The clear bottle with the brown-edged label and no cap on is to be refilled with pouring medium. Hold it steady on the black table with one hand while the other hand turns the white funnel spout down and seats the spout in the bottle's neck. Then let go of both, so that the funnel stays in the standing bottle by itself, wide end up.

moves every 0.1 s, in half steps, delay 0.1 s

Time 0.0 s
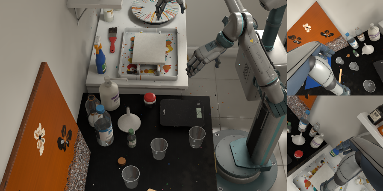C549 R525755592501600500403500478093t515490622i521603619m504605623r487605619l472601598e593754659 L550742492500600500597500523093t515510622i521397619m504395623r487394619l472398598e620760463

hold
R500506500 L500504500
R500518500e500518500 L500518500e500518500
R500534500e500536500 L500534500e500536500
R498546499e499544502 L498548499e501546498
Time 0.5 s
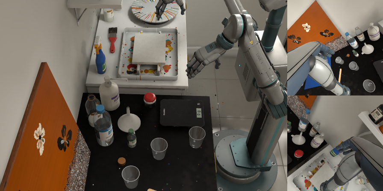C549 R526758592500600500403500478093t515490622i521603619m504605623r487605619l472601598e593755659 L550745492500600500597500523093t515510622i521397619m504395623r487394619l472398598e620761463

R498550499e500544504 L498550499e502546494
R500548500e500544504 L500548500e502546496
R502540501e500540500 L502540501e500540500
R502538501e501540498 L500538500e499540502
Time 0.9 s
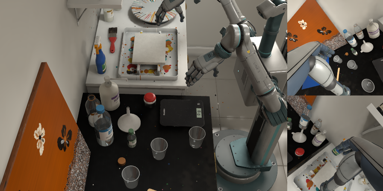C549 R525768592501600499403500478093t515490622i521603619m504605623r487605619l472601598e593765660 L550756492500600500597500523093t515510622i521397619m504395623r487394619l472398598e620771462

R500538500e501540498 L500538500e499540502
R498530499e501536494 L500530500e499532506
R500514500e501520494 Le499518508
hold
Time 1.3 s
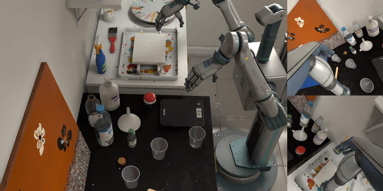C549 R525776592501600500403501478093t515490622i521603619m504605623r487605619l472601598e593774659 L550763492501600500597499523093t515510622i521397619m504395623r487394619l472398598e620779462

hold
hold
hold
hold
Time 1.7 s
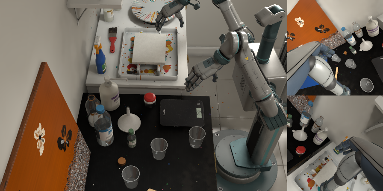C549 R525776592501600500403500478093t515490622i521603619m504605623r487605619l472601598e593774659 L550763492500600500597500523093t515510622i521397619m504395623r487394619l472398598e620780463

Ri499500500m500496501r500499500
Ri497500500m500479500r500485503l500495503
Ri496500500m501450487r500456498l502473507
Ri496500500m502443471r503436474l506447497
Rm502459470r504446459l509442475
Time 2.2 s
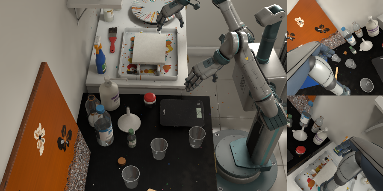C549 R525776592501600500403500478087t515490622i518603619m504579622r487586623l472592603e593774659 L550763492500600500597500523093t515510622i521397619m504395623r487394619l472398598e620780463

Rr503473467l508461467
Ri499500500m501494492r501492481l504485477
Rm500497493r500499493l502496489
Rt500505500i499496501r501499495l502499495 L500502500t500495500i500504501m500505500r500505500l500503502
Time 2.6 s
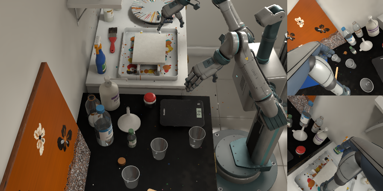C549 R525776592501600500403500478066t515490622i516603619m506539592r491532583l480534576e593774659 L550763492500600500597500523093t515510622i521397619m504395623r487394619l472398598e620780463

R498502499492496499500t500512500i500489503 L500508500499502502500
R496506498480490496500t500512500 L498518499499504506500t500495500i500503501m500505500r500505500l500503502
R491514496461482494500t500511500i500493502 L497536501497506512500t500497500m500504500r500503500l500503501
R484520491440476492500t500512500i500492502 L496554498493510517500t500498500l500502501
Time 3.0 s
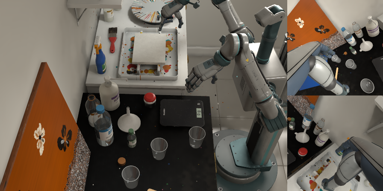C549 R525776592502600493403500474051t515500622i515594621m506537587r492532579l482533571e592776661 L550765492498600499598502522089t515505622i521400620m504400623r488400620l472402600e620782461

R479530482423474493500t500510500i500491501 L496568498490518524500i500503501r500501500
R473540471413474496500t500508500i500489501e488610569 L499574497486524527500t500495500i500501500m500501500
R468550458411480499500t500506500i500495501e493610558 L502566494479530530500t500499500i500502501
R460560446412488504500i500493500e498604545 L504558495471534531500
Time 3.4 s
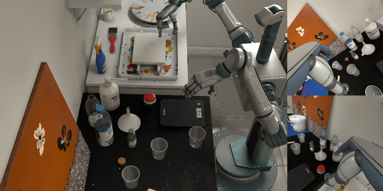C549 R521782586512583445409487460033t515512622i516584623m506537587r492531578l482533571e589794674 L549778492481598493598519509084t515502622i521402621m504403623r488402620l472403601e624798451

R456568434419500507500t500504500i499495500e492586525 L506544496467538532500t500502500
R453578426427510508500t500496500i500495500m500499499r500500499 L507532499463544532500m500499500
R449586422439520505500t500498500i500499500m500499500 L504524502456548531500
R446592418451528499500t500501500 L498520504451548533500
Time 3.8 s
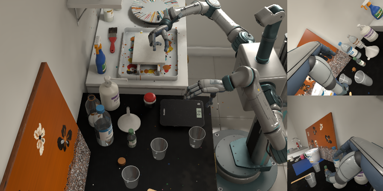C549 R512794571511538408412461474026t515516622i515577623m506537587r492532578l482533570e587813680 L549788491454587479588540473084t515502622i521403621m504403623r488402620l472403601e634815445

R446590416464534493500t500500499i499500500 L489522506449548533500
R449592415474540485500t500505499i500495500m500500499r500499499l500500499e433496437 L483526508445548531500
R452590419487546475500t500502500i499500500m500501500r499500500l500500501 L476534511444544530500
R449598420496550464500i500501500l500500501 L467542516442544530500
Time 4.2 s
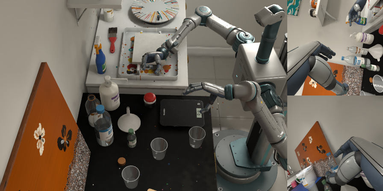C549 R500812554488510401407463507025t515516622i515576623m506536587r492531578l482533570e575820671 L546792492427562472560539430085t515502622i521403621m504402623r488402620l472403601e645826445

R449596426505554457500i500503500 L459552520443542528500
R451594431513554453500e445450374 L455558520448536526500
R460582442515544459500l501500500e459468382 L455558520457526519500
R466570453513530469500m500499500 L457554519470518513500
